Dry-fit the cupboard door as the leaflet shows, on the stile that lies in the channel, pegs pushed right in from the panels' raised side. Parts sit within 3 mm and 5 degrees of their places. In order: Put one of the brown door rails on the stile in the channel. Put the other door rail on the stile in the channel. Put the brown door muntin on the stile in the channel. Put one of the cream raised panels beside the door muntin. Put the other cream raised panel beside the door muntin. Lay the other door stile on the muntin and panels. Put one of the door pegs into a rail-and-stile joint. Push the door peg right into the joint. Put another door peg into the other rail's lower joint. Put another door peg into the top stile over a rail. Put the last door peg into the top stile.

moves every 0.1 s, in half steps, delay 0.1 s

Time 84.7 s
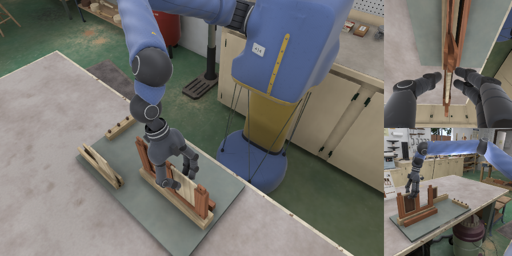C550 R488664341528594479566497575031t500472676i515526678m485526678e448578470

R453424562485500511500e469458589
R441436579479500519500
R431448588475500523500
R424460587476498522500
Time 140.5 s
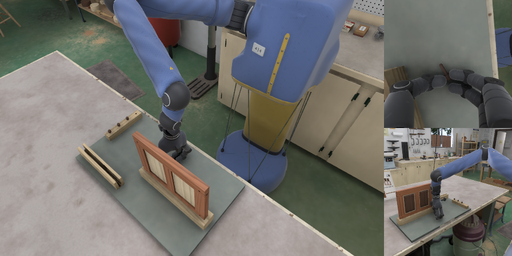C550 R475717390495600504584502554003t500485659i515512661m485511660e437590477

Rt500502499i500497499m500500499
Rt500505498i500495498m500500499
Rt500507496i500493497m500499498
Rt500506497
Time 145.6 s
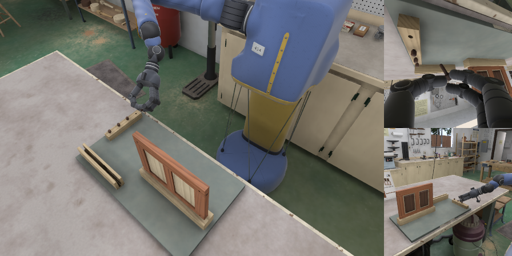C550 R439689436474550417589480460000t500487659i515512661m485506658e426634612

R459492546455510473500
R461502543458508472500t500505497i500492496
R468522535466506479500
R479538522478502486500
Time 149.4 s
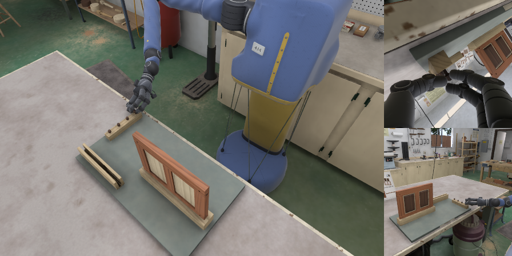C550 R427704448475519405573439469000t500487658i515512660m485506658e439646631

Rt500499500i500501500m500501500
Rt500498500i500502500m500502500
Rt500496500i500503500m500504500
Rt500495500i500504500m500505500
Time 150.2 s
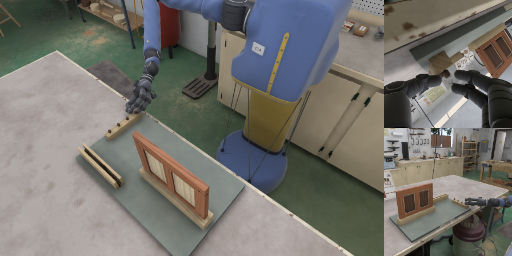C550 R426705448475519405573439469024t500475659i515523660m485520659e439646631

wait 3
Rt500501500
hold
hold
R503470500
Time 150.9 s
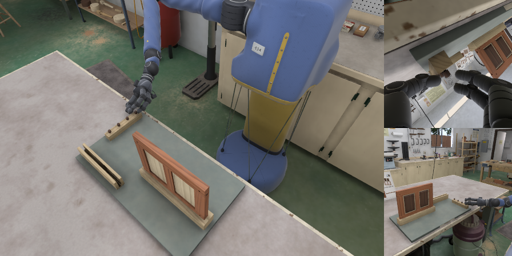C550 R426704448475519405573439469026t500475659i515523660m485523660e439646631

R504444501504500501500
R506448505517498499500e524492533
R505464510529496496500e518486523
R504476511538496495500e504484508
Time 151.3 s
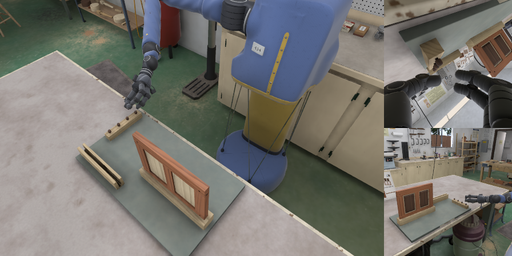C550 R427696448476524406573440466025t500475659i515523660m485523660e442645635

R504482511542494494500e491486489
R504488511542494494500
R504490511545494493500
R504492511549492494500
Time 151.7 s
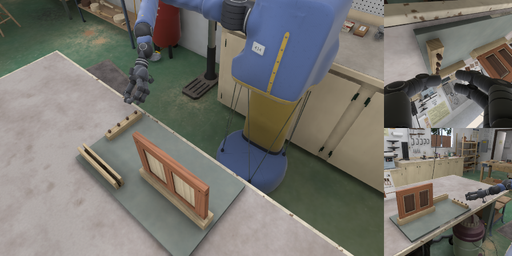C550 R427694451481550415572449453025t500475659i515523660m485523660e440642633

R505490510553492493500e435474409
R505504504550492493500e433478394
R504522493548492493500
R504538483531494495500
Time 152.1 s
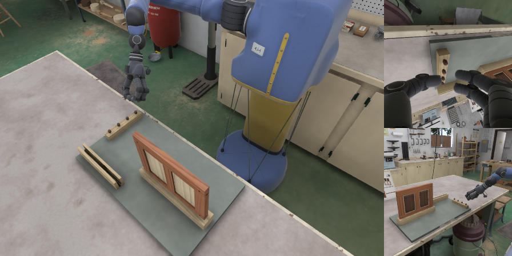C550 R428695454488576437573464443025t500475659i515523660m485523660e428637615

R501546477514498499500
R502532486
hold
R506498500
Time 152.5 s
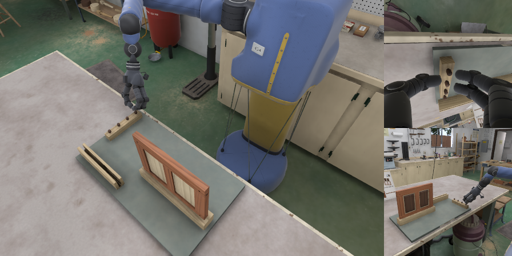C550 R427703451492585448574470440025t500475659i515523660m485523660e422636602

hold
Rt500502500i500497500m500498500
R502506494t500505500i500495500m500496500
R502514488i500495500m500496500
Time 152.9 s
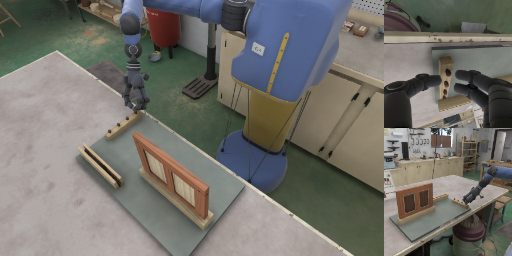C550 R428704450492585448574470440025t500476659i515523660m485523660e421636602

R500518484t500504500i500495500m500496500
R500518484t500503500i500495500m500496500
R503510490t500503500i500495500m500496500
Ri500495500m500496501
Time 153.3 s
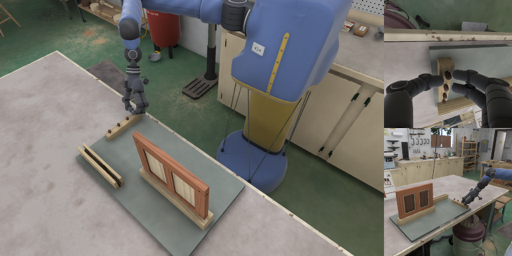C550 R427708447492585448574470440014t500481658i515517660m485518660e420637599

Rt500503501i500495500m500496501
Rt500503501i500495500m500495500
Rt500500501i500498500m500495500
Rt500498500i500501500m500494500
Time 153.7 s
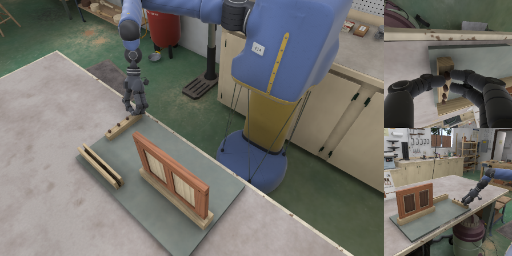C550 R427708447492585448574470440006t500484658i515512660m485513660e420637598

Rt500499500i500499500m500498500
Rt500502499i500498499m500500499
Rt500504499i500496499m500499498
R503486500t500506498i500494498m500497498
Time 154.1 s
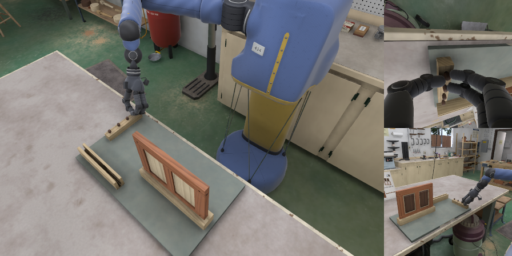C550 R427708447492585448574470440005t500484658i515512660m485509660e420637598

R503466500
R507442498500496503500t500503499m500499499
R511426493501492508500t500501500i500496499m500501501
R521442478502478523500t500502499i500495498m500501500
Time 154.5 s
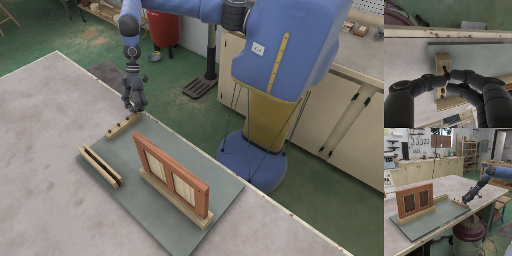C550 R427702447492585448575471441001t500486658i515512660m485507658e420636598

R529470462502462535500e487482466
R535494456504456542500t500504498i500494497m500499499
R537500456504454545500
R536502457505454544500t500505498i500493497
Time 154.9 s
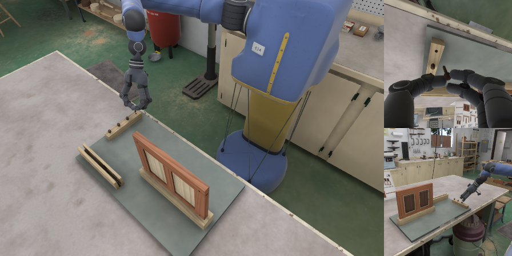C550 R432694440485583446592491461002t500485658i515512661m485507658e417632589

R536500457507456545500i500493496m500499500
R537502456508456546500i500492496m500498500
R537502456508458546500t500505498e488490437
R536502457510458547500
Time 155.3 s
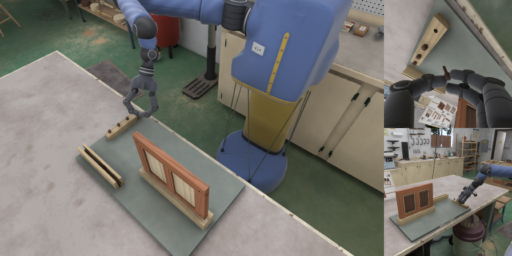C550 R439695430477579444597525496001t500486658i515512661m485506658e413631574

R538500458513458547500
R538502458514460546500
R537502456514460548500e497466417
R537502456514462548500e504442412
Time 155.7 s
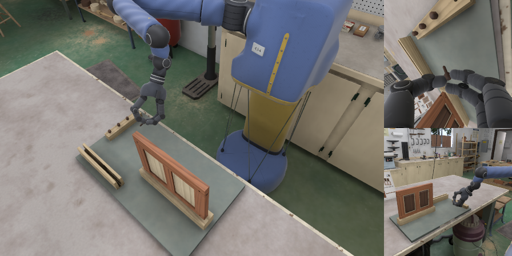C550 R447696420468575442578556529000t500486658i515512661m485505658e410627556

R540500455517462548500e512422405
R539502457520464548500e518416400
R536500457520464548500e531414392
R536502457523466548500e534422388
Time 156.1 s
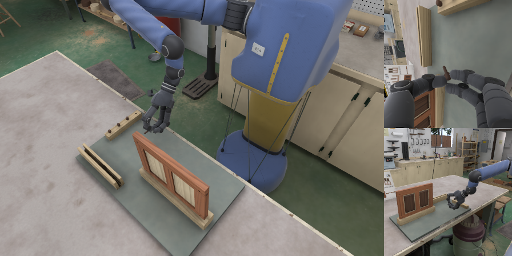C550 R454697410459568440541573555000t500486658i515512661m485505658e413611533

R535502459523466548500e538450386
R536502457524468549500
R537502456527468549500
R537502456527470549500
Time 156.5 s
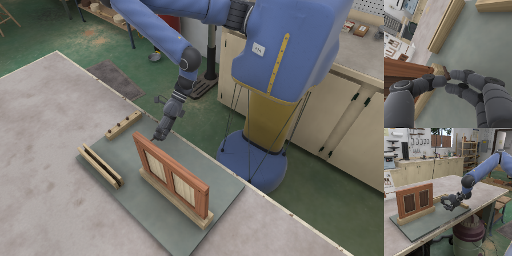C550 R461698401451562439496569573000t500486658i515512661m485505658e422597506

R535502456525472548500e556476387
R522506453522476539500e558466410
R506512450518482531500e558454431
R490512453511490517500e542460462
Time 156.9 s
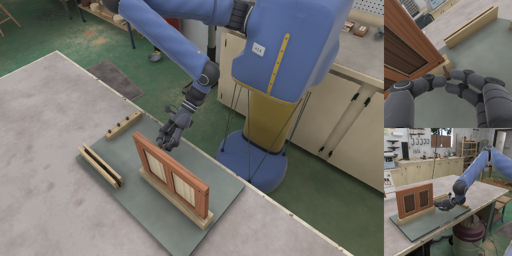C550 R466699390444556439459546579000t500486658i515512661m485505658e435589482

R483512462t500504498i500491495e510488495
R484504479
hold
Rt500503499
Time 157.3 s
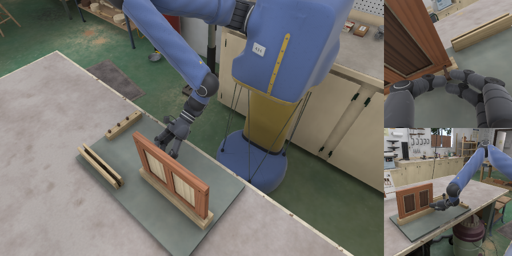C550 R463702382443555439452538579000t500486658i515512661m485505658e440584476

Rt500501500i500493497m500502501
R506498500
Ri500494497
hold
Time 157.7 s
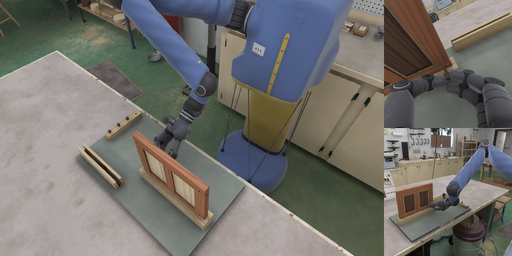C550 R463702382443555439452539579001t500485659i515512661m485506658e440584477

R503498503
R504498501
hold
hold
hold
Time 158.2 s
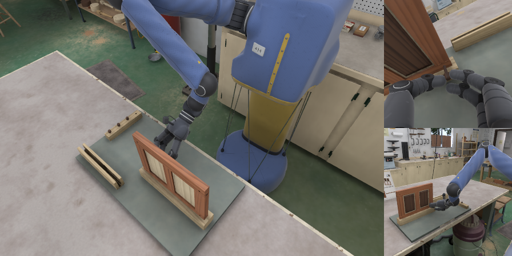C550 R463702382443555439453539579002t500485659i515512661m485507659e440585477

R501508498
R500516494500502500500
R498516490
R498508490
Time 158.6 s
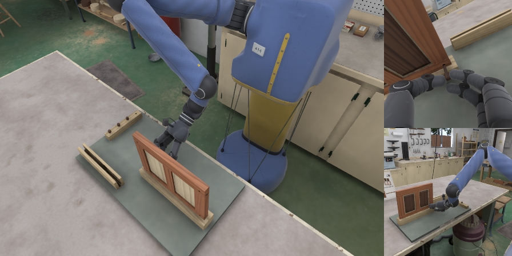C550 R462705381443555439453539579002t500485659i515512661m485507659e440586475

R501502496
R503498500
hold
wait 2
R501500498
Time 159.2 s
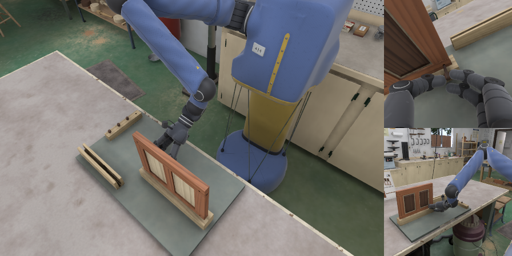C550 R462706380443555439453539579002t500485659i515512661m485507659e439588475

R501502496
R500502494
R500500494
R498500496
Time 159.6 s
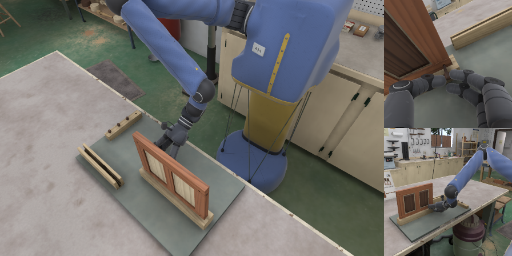C550 R461707379443555439453539580002t500485659i515512661m485507659e439589475

R500498497
R501496498
hold
hold
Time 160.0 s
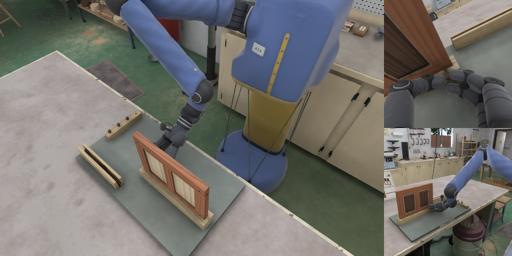C550 R460707378443555439453539580002t500485659i515512661m485507659e438589475

hold
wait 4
R498496493
R492496488
R495496490
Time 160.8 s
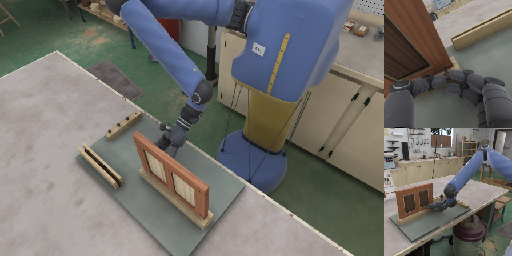C550 R459707377443555439453539580002t500485659i515512661m485507659e438589476

R500496497
hold
Rt500503499i500493496
Ri500495497
Rt500501500i500498499
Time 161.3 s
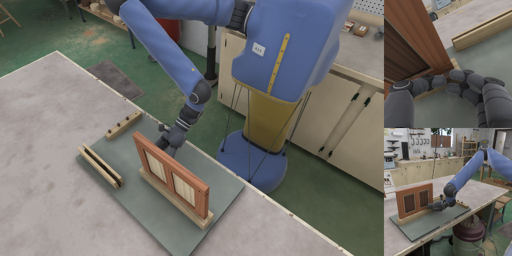C550 R459707376443555439453539579001t500485659i515512661m485507659e437590477

Rt500499500i500501500m500501500
Rt500497500i500502500m500503500
Rt500496500i500503500m500504500
Rt500495500i500504500m500505500
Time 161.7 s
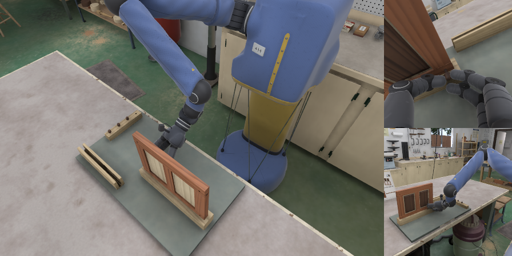C550 R459707376443555439453539579003t500485658i515513661m485507659e437590477

Rt500492501i500507500m500510501
Rt500492502i500507500
Ri500506499
Rt500495501
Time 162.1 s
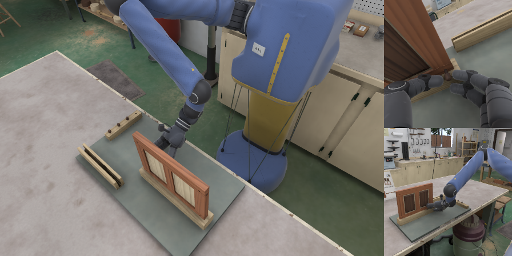C550 R459707376443555439453539579017t500478658i515519660m485516659e437590477

R504498501i500499500
R513498516t500497501m500501500
R518498531e507490498
R507498535t500504500e497494510
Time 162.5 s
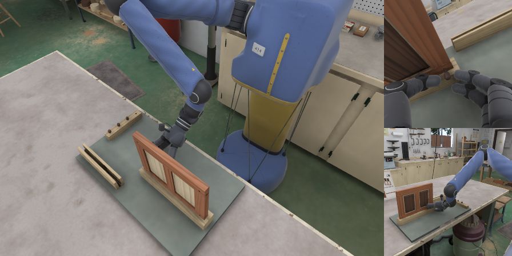C550 R459707378443555439453539579023t500474659i515521660m485519660e438590476

R490498528t500505500
R481500513
R483500496
R489498485
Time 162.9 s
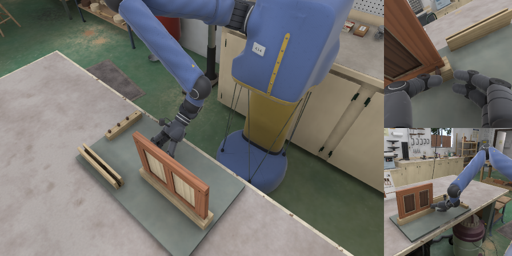C550 R458707383443555439453539579019t500478659i515520660m485519660e436589480

R492498485
R492498488
R494500492
Rt500496504
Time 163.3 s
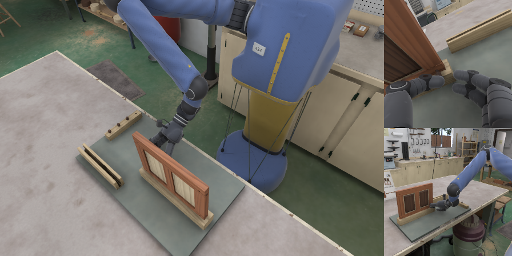C550 R456706382443555439453539579015t500482656i515520660m485519660e434590482

Rt500495505
hold
R497500497t500494506
R505500504t500493506
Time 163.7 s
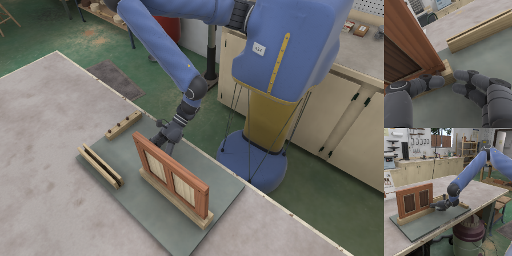C550 R456706381443555439453539579015t500482656i515520660m485519660e434590482

R514500514t500493506
R522498521t500494505
R523494522t500498501
R517494514t500503498
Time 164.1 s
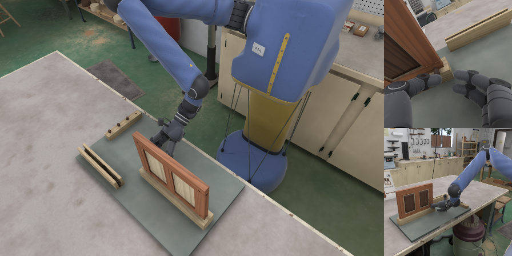C550 R458707384443555439453539579022t500475662i515520660m485519660e435589481

Rt500504497
R504498501
Rt500502498
R503498500
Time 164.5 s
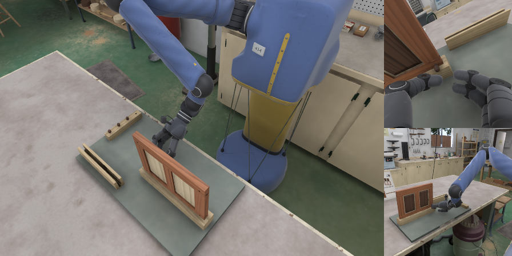C550 R460706386443555439453539579019t500478660i515520660m485519660e437588479

R498506496
R492514494502502501500
R491512492
R495502490500500500500
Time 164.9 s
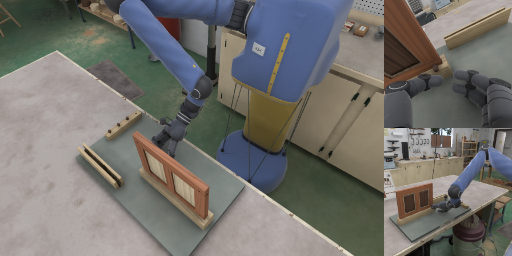C550 R459708385442555440454538580018t500479658i515520660m485519660e436590478

R500494494e493502512
R503488497
R503486497
R501490496
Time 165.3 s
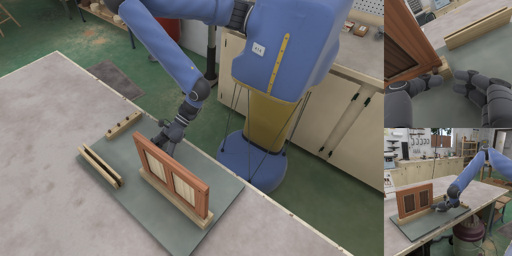C550 R458708384442555440454538580018t500479658i515520660m485519660e436589479

R498494493
R495496490
R495498490
R495498490
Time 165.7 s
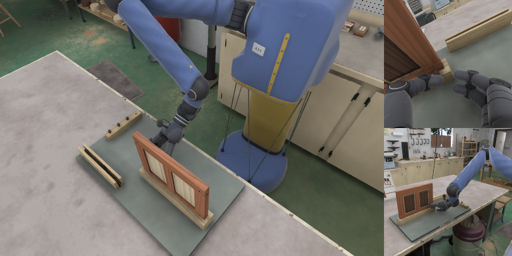C550 R457707382442555440454538580018t500479658i515520660m485519660e435589480

hold
hold
R503496500t500499501
hold
